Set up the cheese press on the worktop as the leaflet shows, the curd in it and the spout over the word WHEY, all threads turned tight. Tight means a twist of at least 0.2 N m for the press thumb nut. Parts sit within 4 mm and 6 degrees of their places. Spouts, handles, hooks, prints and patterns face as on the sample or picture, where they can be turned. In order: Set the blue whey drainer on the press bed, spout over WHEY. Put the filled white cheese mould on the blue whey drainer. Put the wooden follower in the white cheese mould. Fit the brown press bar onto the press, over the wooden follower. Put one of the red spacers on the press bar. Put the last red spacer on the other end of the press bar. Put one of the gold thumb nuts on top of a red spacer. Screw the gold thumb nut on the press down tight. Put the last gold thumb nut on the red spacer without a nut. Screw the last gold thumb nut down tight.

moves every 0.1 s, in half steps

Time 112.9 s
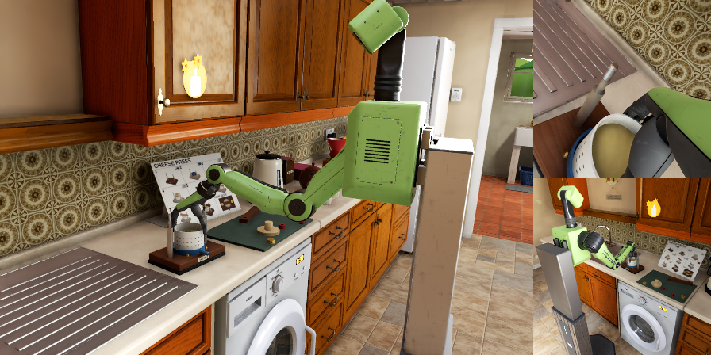C513 R437623592502600499401502515096t515486621i521607624m504603626r488599622e528590569

R500464500i500504497
R500446500500498500500i500503498m500502500r500502500
R500426500t500500501i500502499m500505499r500510499
R500410500500498500500m500505498
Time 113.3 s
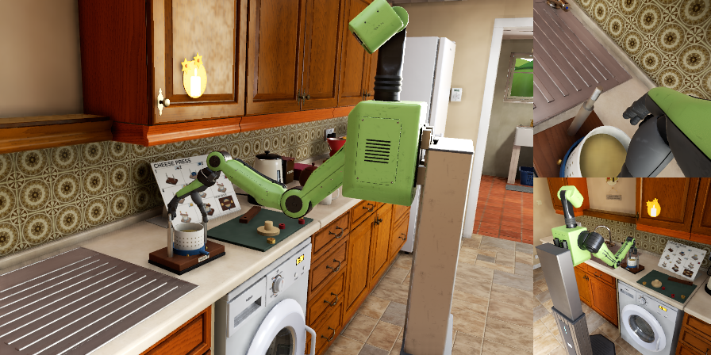C513 R437610592501600499401502514096t515486622i521605624m504606625r488605622e525588570

R501410498
R501424498r500502499
R500452500t501500500m500501500
R500476500
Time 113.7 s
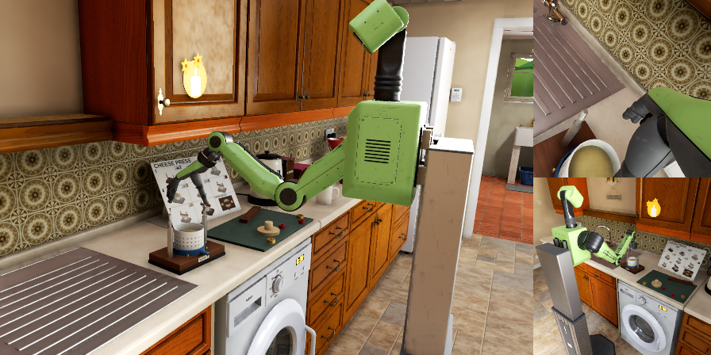C513 R437596592501600499401502514096t515486622i521605624m504609624r488609621e521583571

hold
hold
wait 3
R498504499
Ri500503499
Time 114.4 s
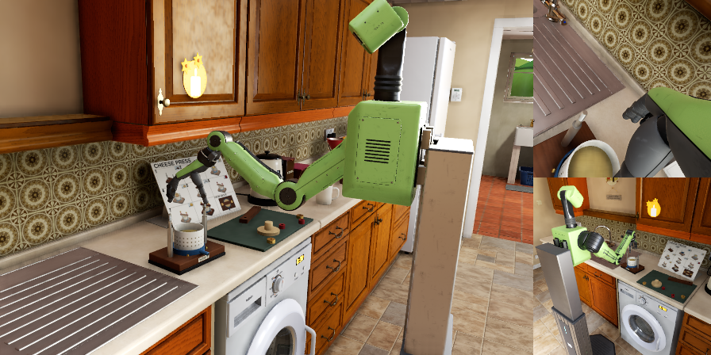C513 R437596592502600499401502513096t515486622i521605624m504609624r488609620e520583571

hold
hold
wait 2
Ri501500500r500492502
Rt500501500i502499500m501499500r500462498
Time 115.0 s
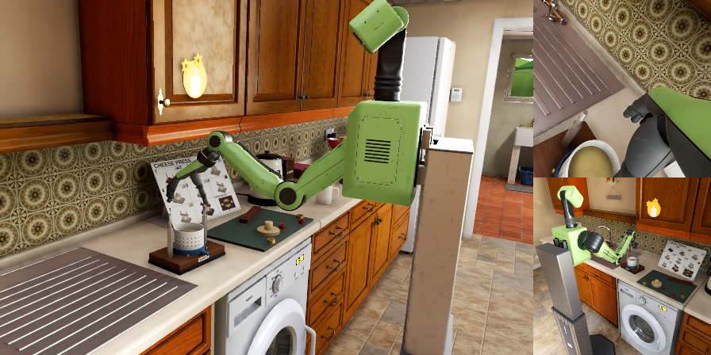C513 R437596592502600499401502513096t516486622i521608623m504609624r488607621e520583571

Rt500502501i503498501m502498501r501436472
Rm502498501r502446451
Rr502473451
hold
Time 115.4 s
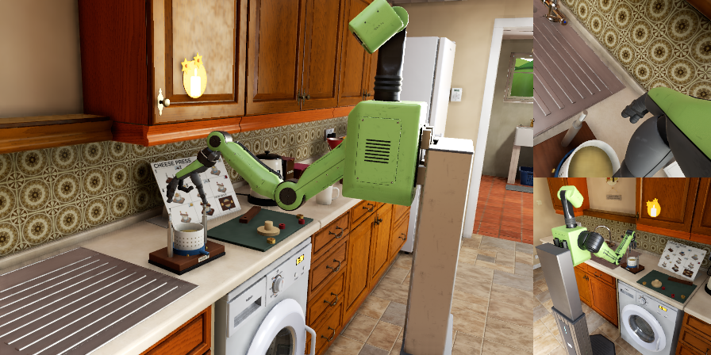C513 R437596592502600499401502513096t516488623i524606624m506607625r489541576e520583571

hold
Rr500500497
R511504510500504500500t499508501i500492501m500491500
R528512529498514499500t499512501i500488501m500488500
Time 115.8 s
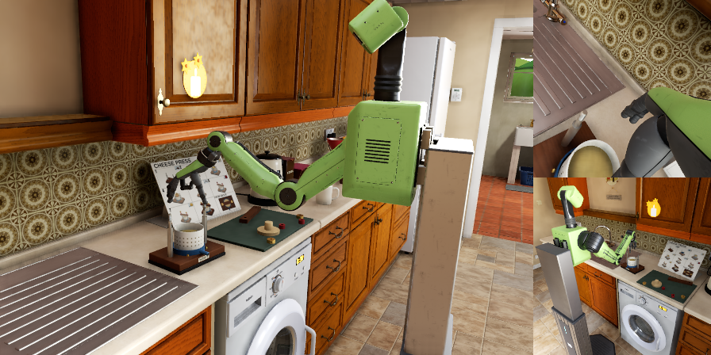C513 R437597592501600499401502514096t515490624i524603625m506605625r490540566e521583571

R545522551498524499500t500512501i500487500m500488500
R559528566498530499500t500512500i500489500m500488500
R565532573498534499500t500512500i500488500m500488500
R567532574498536499500t500512500i500488500m500488500
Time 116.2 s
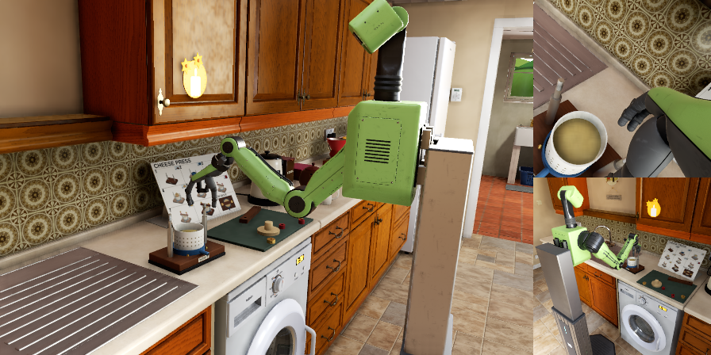C513 R449602605501600497406502534066t515506624i524586625m506588625r490540566e530591577

R567532574499536497500t500503500i500499500m500499500
R569532572501536498500t501513499i500495500m500495499r500500498
R569532572501536498500t500503500i500497500m500495500r500501500
R569532572501536498500t500503500m500495500r500500501
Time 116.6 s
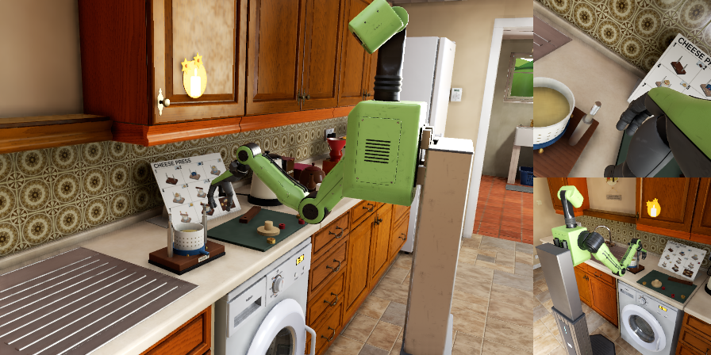C513 R463609619501600496418503558047t515517624i524579625m506580625r490540565e543597586

R569530572503536499500t500503500i500497500r500500501
R570530571503536499500t501515498i499493499m500495499r500500498
R571530569503536499500t500499500i500500499m500499500r500499500
R571532569503536499500i500502500r500500501
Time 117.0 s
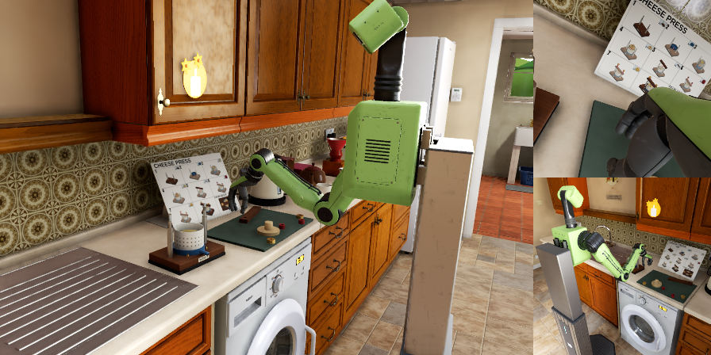C513 R478615634500600496436503577035t516525624i523574625m506576624r490540565e556600594

R571530569503536499500
R573530569503538499500
R571530569504536500500
R571530569504536500500
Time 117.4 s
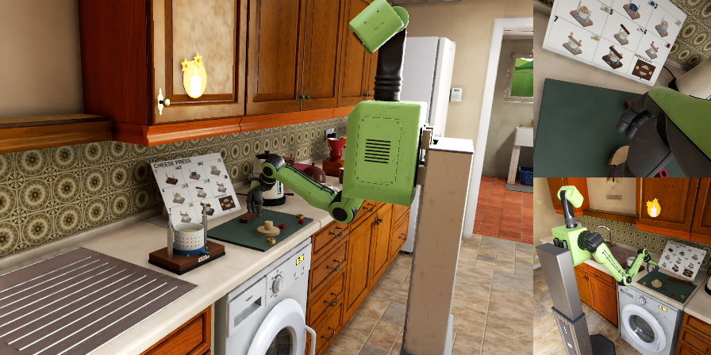C513 R493622648500600498459502591046t515516624i524577625m506577625r490540566e569599602

R565526560504532500500
R553520547503526499500
R535512532503518499500
hold
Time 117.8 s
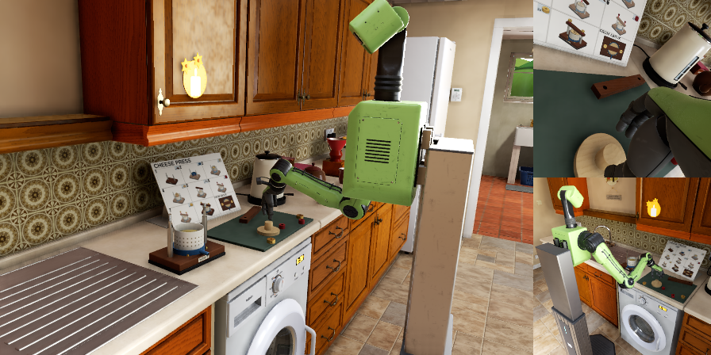C513 R504627658500600500477500597046t515516624i524577625m506577625r490540566e577597607

R503500503
hold
hold
hold
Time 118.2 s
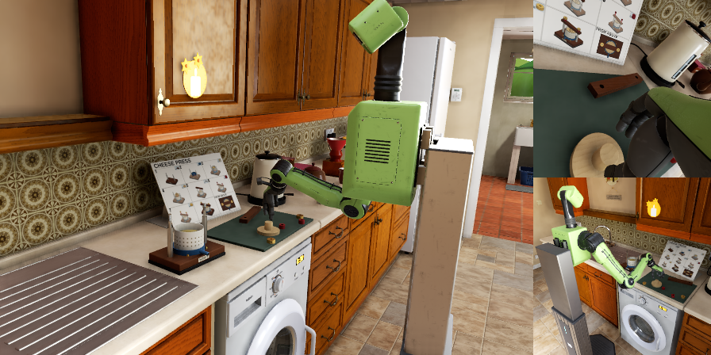C513 R505627658500600500478500597046t515516624i524577625m506577625r490540566e578597607

R500518500500498500500
R499536502500494500500
R500542500500492500500
R500536500500494500500
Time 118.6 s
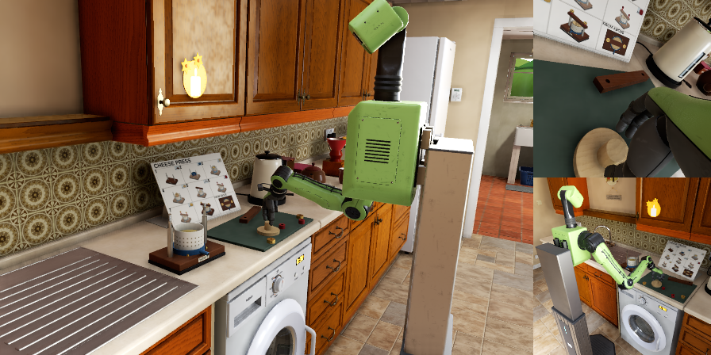C513 R505633659500600500474500597046t515516624i524577625m506577625r490540566e579598606

R500526500500496500500
R500518500500496500500
R499510497
hold
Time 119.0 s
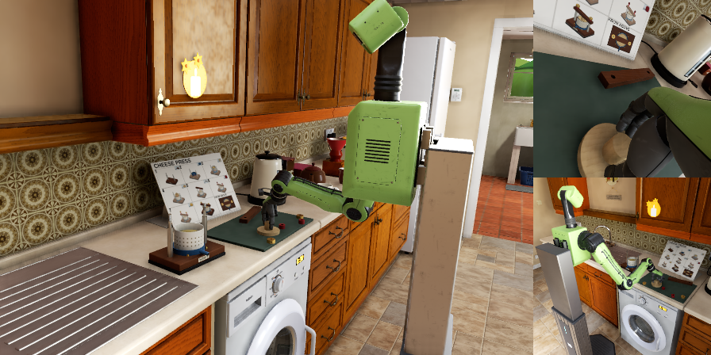C513 R505637658500600500472500596046t515516624i524577625m506577625r490540566e580599605

R500500500
Rt500505500i500496500m500496500
Ri500495500
Rt500505500i500495500m500496500
Rt500504500i500495500m500496500
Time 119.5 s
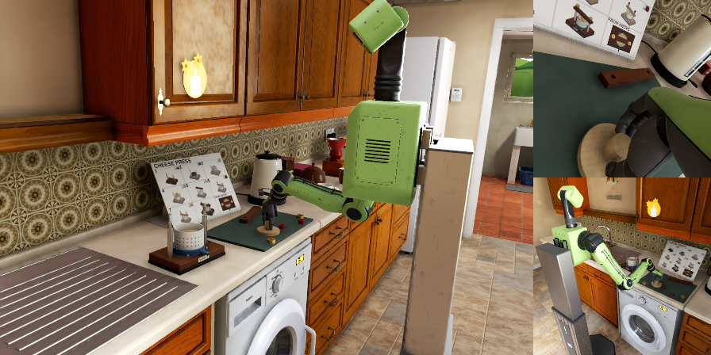C513 R505637659500600500472500596038t515521624i523573625m506574625r490540566e580599605

Rt500504500i500496500m500496500
Rt500504500i500495500m500496500
Rt500504500i500495500m501496500
Rt500504500i500495500m501496500
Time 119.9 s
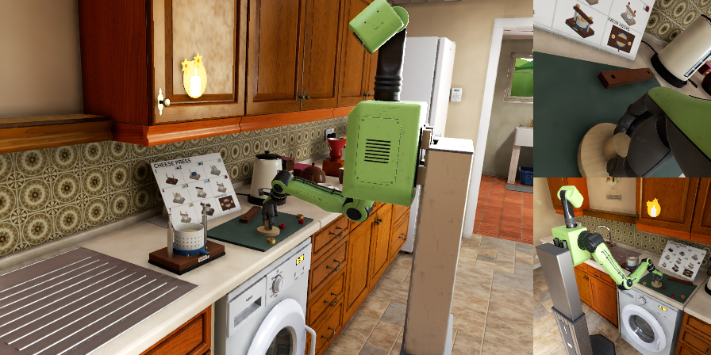C513 R505637659500600500472500596029t515525625i524567625m506569625r490540566e580599605

Rt500499500i500501500m500496500
Rt500499500i500501500m500496501
Rt500504499i500497499m499500500
Rt500510498i500494499m500499499r500500498
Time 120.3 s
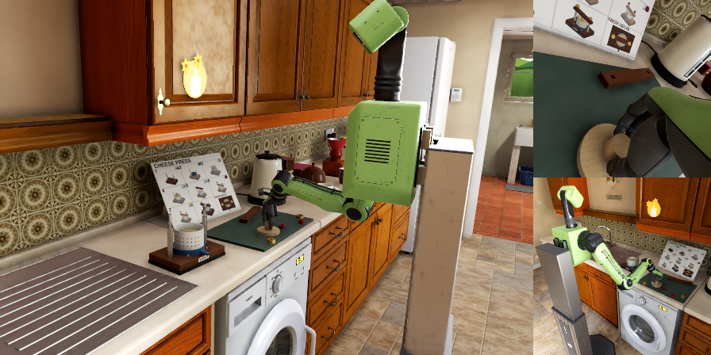C513 R505637659500600500472500596028t515524625i524567625m506566626r490540566e579599605

Rt500511498r500500497
Rt501510498i499495499m500497498r500500497
Rm500496499r500500497
Ri499494499r500500497
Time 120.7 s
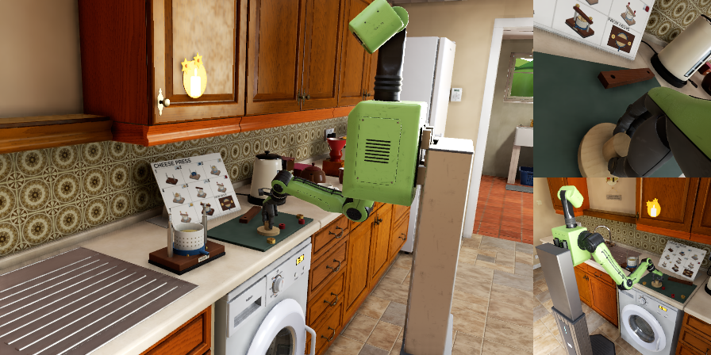C513 R505637659500600500472500596025t515526624i524566625m506566625r490540563e580599605

Rt502510498m500496499r500500497
R500498500r500500497
R498486499500502500500i499494498r500501497
R495468496500504500500t501511497r500501497
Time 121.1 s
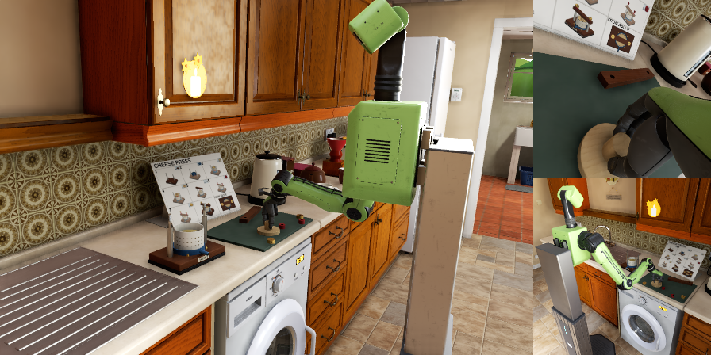C513 R505636659500600500472500596025t515526624i524566626m506566625r490541559e579599605

R483448483500498500500i499493498m500496498
R469434467500490500500r500501498
R452432450500478500500t502512497m500495498
R439432439500470500500t502513497i498492498r500501499
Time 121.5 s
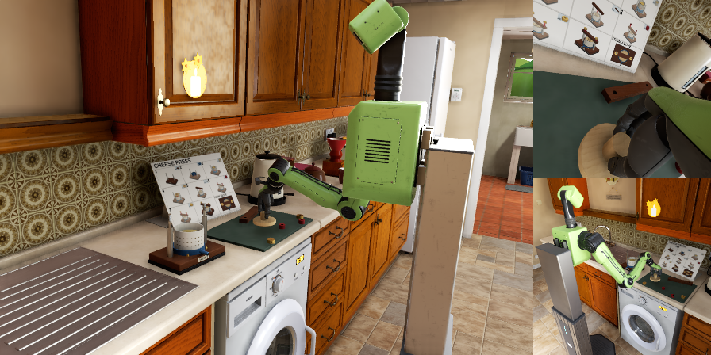C513 R499624653500600500466500594025t515526624i524566625m506566625r490542556e574598605

R433434433500464500500r500501499
R433434433500464500500
R434436431500464500500
R434434431500464500500
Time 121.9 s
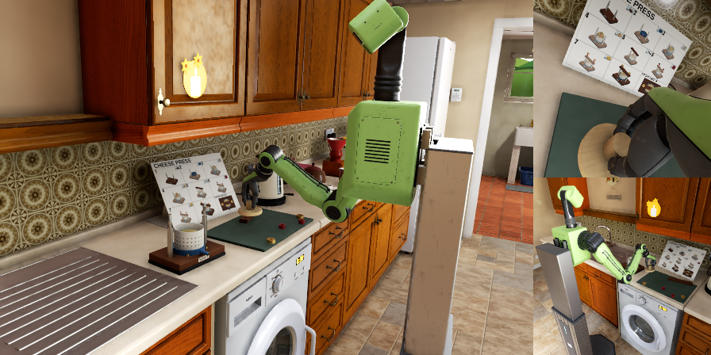C513 R485610639500600500443500582025t515526624i524566625m506566625r490543555e560598599

R434434431500464500500
R434436429500464500500
R435438427499462502500
R433442426499462502500
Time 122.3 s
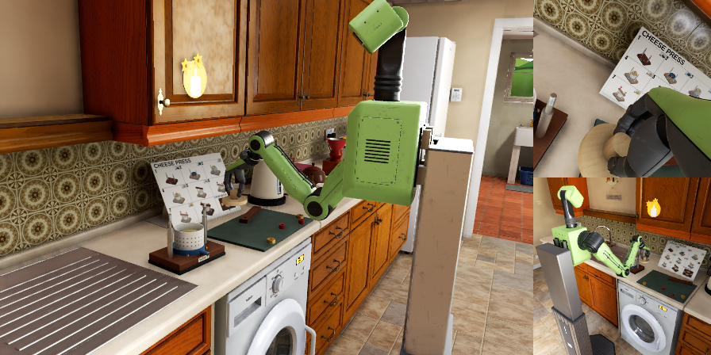C513 R471596625500600500423499564025t515526624i524566625m506566625r490543555e544595592

R432448424497462501500
R429458421497462501500
R426470417497464501500
R427486415497464501500
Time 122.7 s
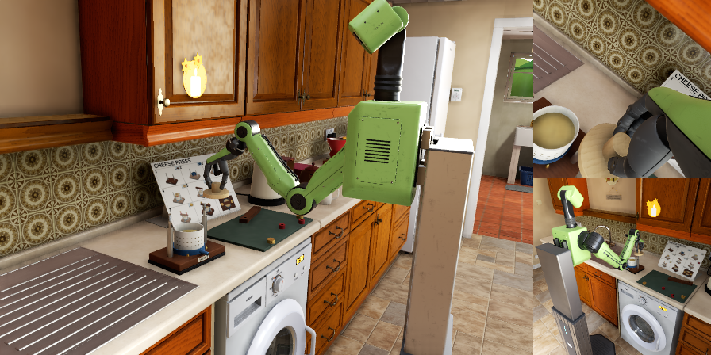C513 R456587609499600499408500540025t515526624i524566625m506566625r490543555e529588582

R427506415497466501500
R428530422497468501500
R440560444500476500500
R457584467504482500500
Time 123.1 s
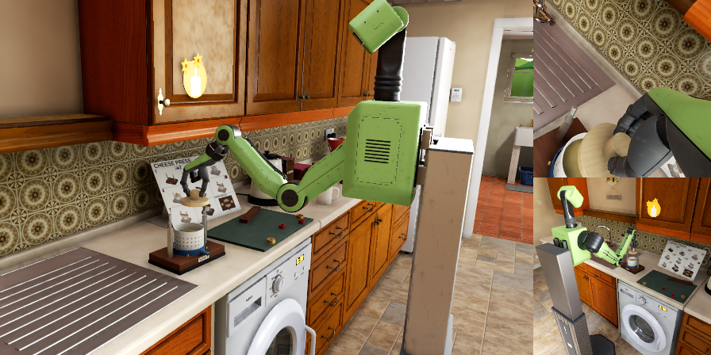C513 R443591595500600498402500520025t515526624i524566625m506566625r490543555e522584572

R477586487504490500500
R492572497502496501500
R499540502
R502516501
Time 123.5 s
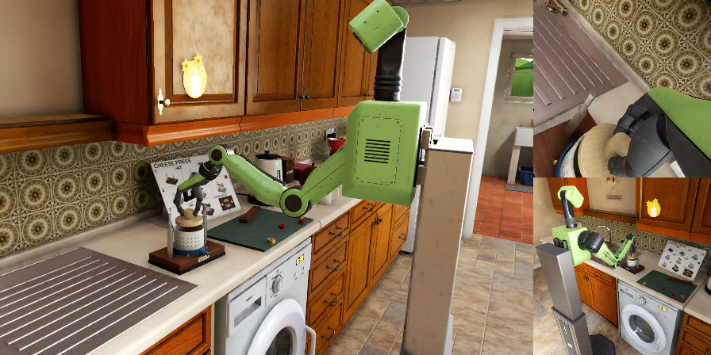C513 R438607593500600500401500514025t515526624i524566625m506566625r490543555e525588570

hold
hold
R497504501498498489500
R495510502495498479500
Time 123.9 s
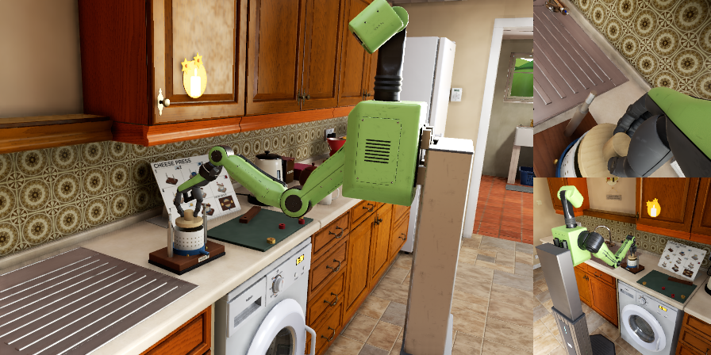C513 R438608593503600500401503513025t515526624i524566625m506566625r490543555e524587570

R495510502497498484500
R498510499
R500508500500500500500
R503506499
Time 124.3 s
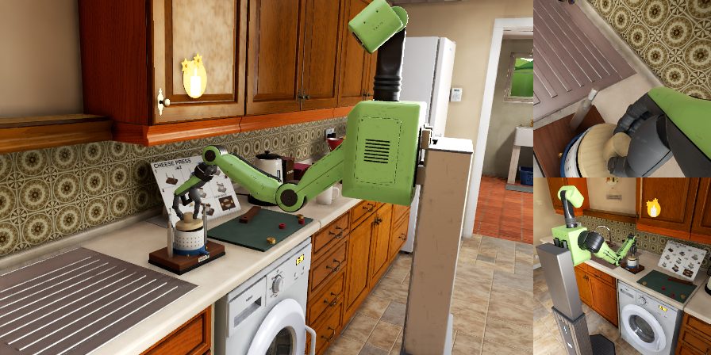C513 R437610593510599498401510512025t515526624i524566625m506566625r490543555e522584572

R500504500
R496502500
R497504501500502504500
R503506499500504511500
